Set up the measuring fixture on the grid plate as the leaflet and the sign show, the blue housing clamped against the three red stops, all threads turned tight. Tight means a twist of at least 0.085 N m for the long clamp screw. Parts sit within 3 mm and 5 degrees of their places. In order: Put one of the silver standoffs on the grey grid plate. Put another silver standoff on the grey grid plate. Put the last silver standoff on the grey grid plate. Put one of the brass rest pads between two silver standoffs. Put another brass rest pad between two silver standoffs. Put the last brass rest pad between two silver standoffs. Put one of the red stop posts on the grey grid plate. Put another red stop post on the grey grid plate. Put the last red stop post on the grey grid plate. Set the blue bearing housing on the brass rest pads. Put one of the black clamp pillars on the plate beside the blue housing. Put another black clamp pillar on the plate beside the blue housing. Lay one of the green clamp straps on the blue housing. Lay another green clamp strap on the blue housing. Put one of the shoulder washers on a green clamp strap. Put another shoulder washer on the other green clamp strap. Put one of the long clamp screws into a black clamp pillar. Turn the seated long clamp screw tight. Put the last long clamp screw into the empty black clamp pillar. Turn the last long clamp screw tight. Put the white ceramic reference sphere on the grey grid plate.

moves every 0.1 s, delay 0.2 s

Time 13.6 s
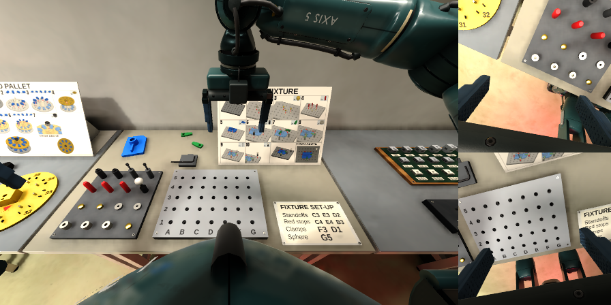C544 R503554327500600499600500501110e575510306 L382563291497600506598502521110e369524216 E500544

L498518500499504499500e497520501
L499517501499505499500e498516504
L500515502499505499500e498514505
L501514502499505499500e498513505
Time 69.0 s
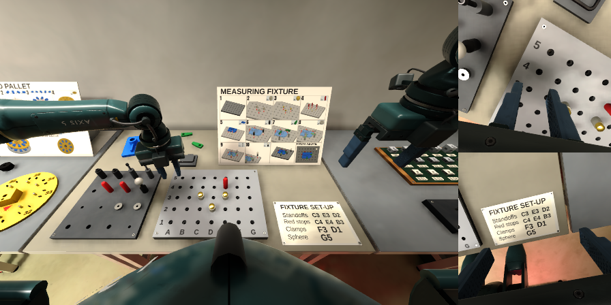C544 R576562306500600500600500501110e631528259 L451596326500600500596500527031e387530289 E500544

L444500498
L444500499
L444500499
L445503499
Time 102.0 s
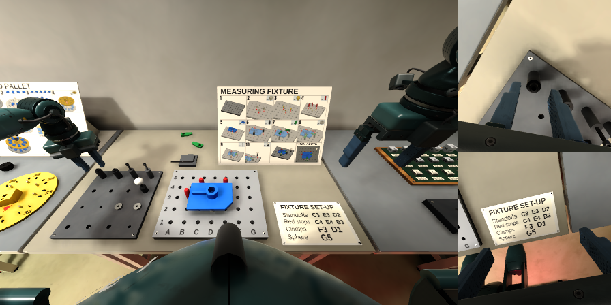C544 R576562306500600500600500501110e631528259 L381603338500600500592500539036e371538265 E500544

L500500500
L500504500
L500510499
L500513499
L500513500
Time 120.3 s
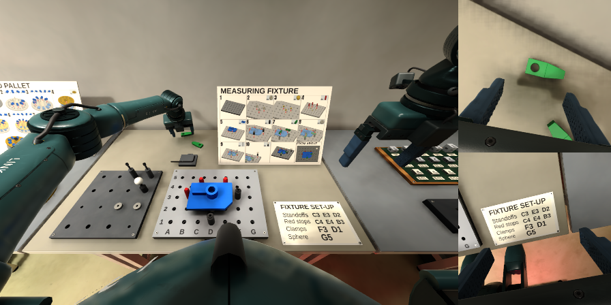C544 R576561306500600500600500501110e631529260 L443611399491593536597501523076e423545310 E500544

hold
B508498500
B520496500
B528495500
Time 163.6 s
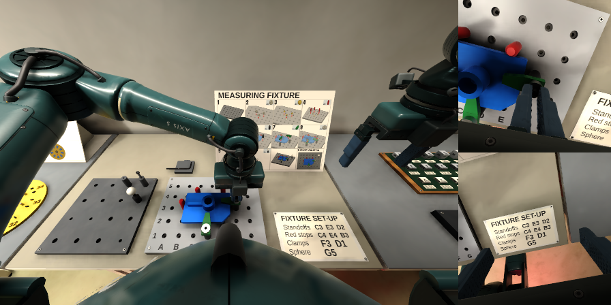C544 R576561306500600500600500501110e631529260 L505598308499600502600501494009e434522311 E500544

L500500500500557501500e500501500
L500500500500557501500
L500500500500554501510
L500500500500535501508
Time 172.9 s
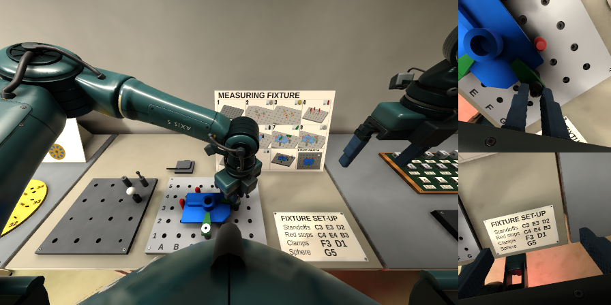C544 R576561306500600500600500501110e631529260 L505598308498600502569500572016e435520311 E500544

L500500500500443499500
L500500500501442499500
L500500499501442499500e504490497
L500500500500442499500
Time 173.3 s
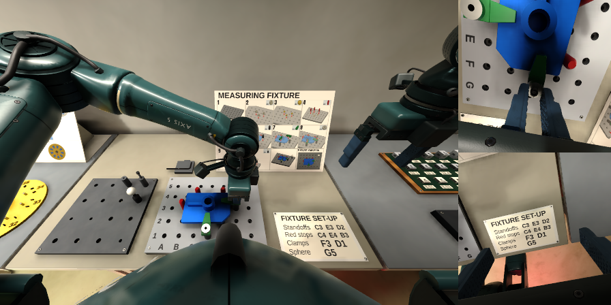C544 R576561306500600500600500501110e631529260 L505598308499600502482498598016e436516310 E500544

L500500500500442499500
L500500501501442500500
L500500500501442500500e506488496
L500500500500442499500
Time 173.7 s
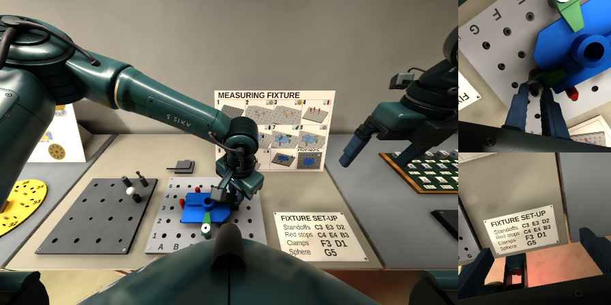C544 R576561306500600500600500501110e631529260 L505598308499600502420498560016e437513309 E500544

L499500499500442499500
L500500500501442500500
L500500500501443500500e509486494
L500500500501442499500
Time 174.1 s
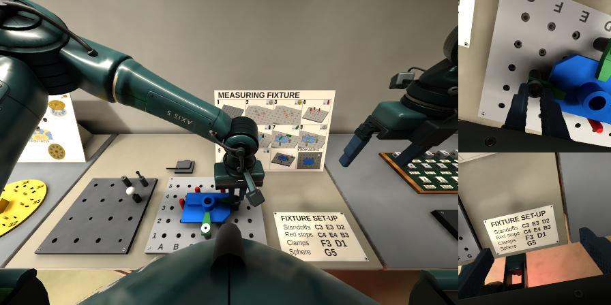C544 R576561306500600500600500501110e631529260 L505598308499600502402499480016e439509307 E500544

L500500500500442499500
L500500500500446499500
L500500500500466500500
L500500499500487500500
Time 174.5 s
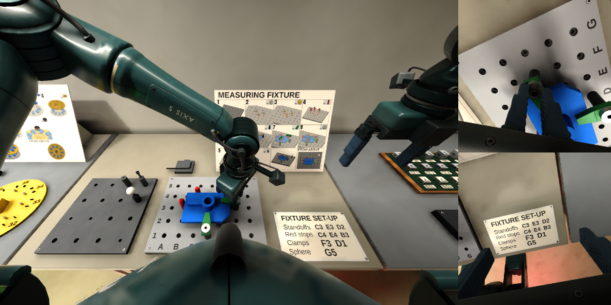C544 R576561306500600500600500501110e631529260 L505598308499600502450501414016e442503305 E500544

hold
L500500500
L500500501500501500484
hold
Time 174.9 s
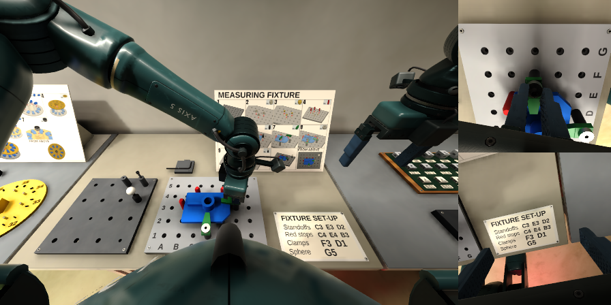C544 R576561306500600500600500501110e631529260 L505598308499600502478502402016e444501304 E500544

L500500500500500500500
hold
L500500500500504500500
L500500500500523500500
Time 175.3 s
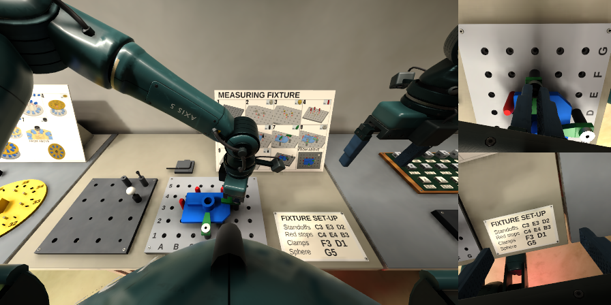C544 R576561306500600500600500501110e631529260 L505598308499600502477502403008e443501304 E500544

L500500500500545500500
L500500500499556501500
L500500500499558501500
L500500500499557501500e494510505
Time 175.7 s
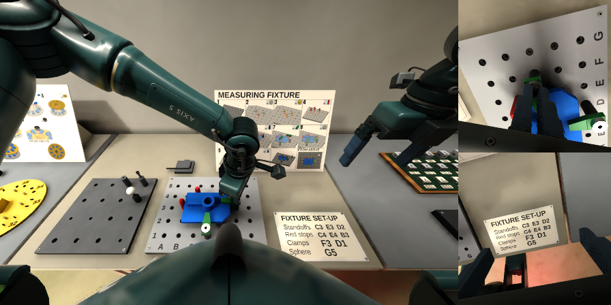C544 R576561306500600500600500501110e631529260 L505598308499600502448501415008e442503305 E500544

L500500500500558500500
L500500500500558500500
L500500500499558501500
L500500500499558501500
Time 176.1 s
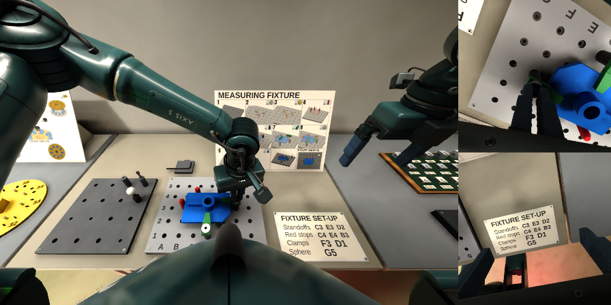C544 R576561306500600500600500501110e631529260 L505598308499600502402499483008e439509307 E500544

L500500500499557501500e497509503
L500499500500557501500
L500499500500558501500
L500499500499558501500
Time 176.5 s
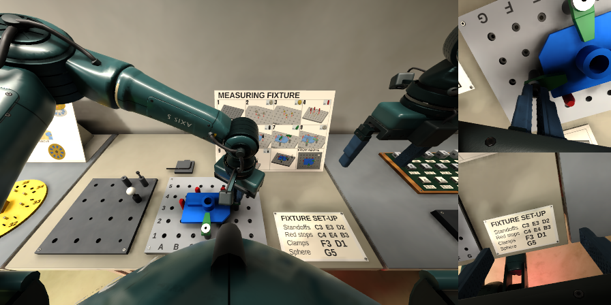C544 R576561306500600500600500501110e631529260 L505598308499600502421498562008e437514309 E500544

L500499500499558501500e498505501
L500499500499558500500
L500499501499558500500
L500499501500558501500
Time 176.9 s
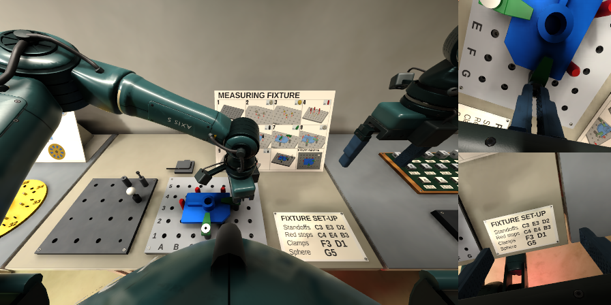C544 R576561306500600500600500501110e631529260 L505598308498600502494498600008e436517310 E500544

L500499501500558501500
L500499501500558501500e499503501
L500499501499558501500
L500499501500557501500
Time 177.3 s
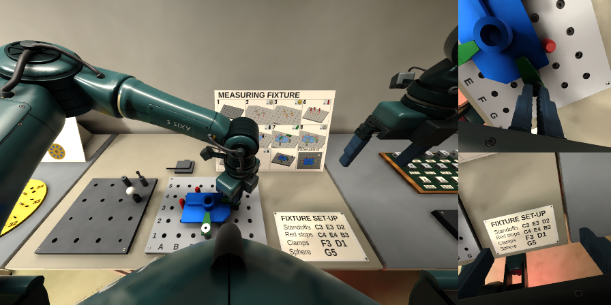C544 R576561306500600500600500501110e631529260 L505598308499600502578500563008e434521311 E500544

L500499501500558500500
L500499501500558501500e500502500
L500499501500558501500
L500499501500558501500
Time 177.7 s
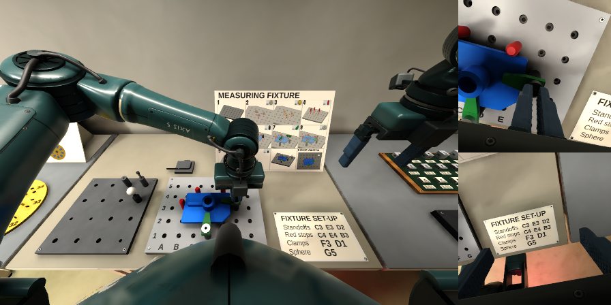C544 R576561306500600500600500501110e631529260 L505599308499600502600501494008e433523311 E500544

L500499501499558501500
L500499501499558501500
L500499501500554501510e501500500
L500499501501534500509
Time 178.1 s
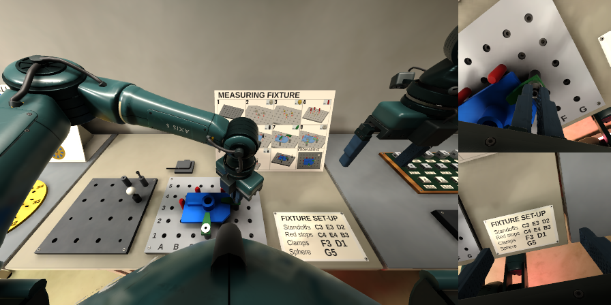C544 R576561306500600500600500501110e631529260 L505598308499600502553502415008e433525312 E500544

L500500500500513500500
hold
L501500500500496500500
L501500500500476500500
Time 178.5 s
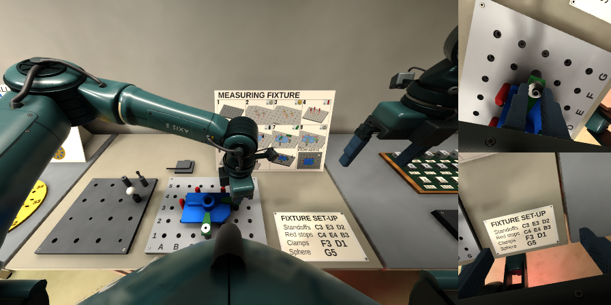C544 R576561306500600500600500501110e631529260 L505598309499600502515502401017e433525311 E500544

L500500500500455500500
L499500499501444500500
L500500499501443499500
L500500500501443499500e501494499
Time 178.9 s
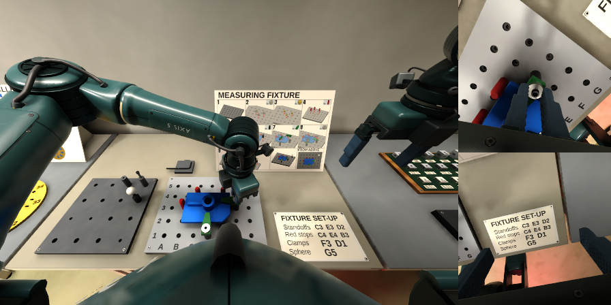C544 R576561306500600500600500501110e631529260 L505598309499600502546502411017e433525311 E500544

L500500501500442499500
L500500500500442499500
L500500500500442499500
L500500500501442499500e502493499
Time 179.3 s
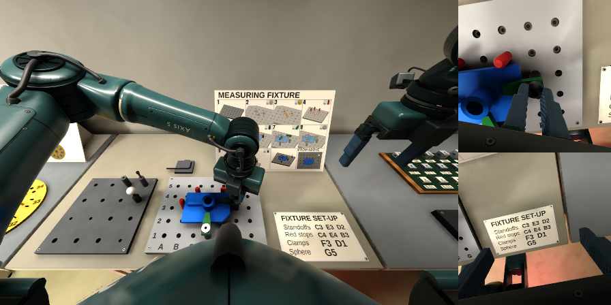C544 R576561306500600500600500501110e631529260 L505598308498600502597502475017e434523311 E500544

L500500500501442499500
L500500499500443499500
L500500500500443499500e502493498
L500500500501442499500
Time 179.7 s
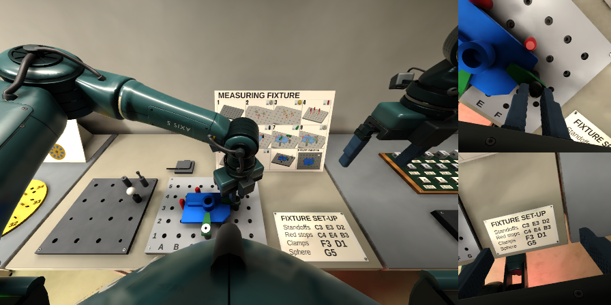C544 R576561306500600500600500501110e631529260 L505599308499600502577499564017e434520311 E500544

L500500500501442500500
L500500500500442499500
L500500500500442499500
L499500500501442499500e504489497
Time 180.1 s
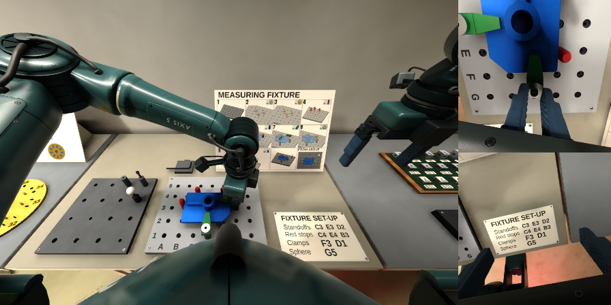C544 R576561306500600500600500501110e631529260 L505598308498600502514498599017e435517310 E500544

L500500500501443500500
L500500500500443499500
L500500500500442499500
L500500500501441499500
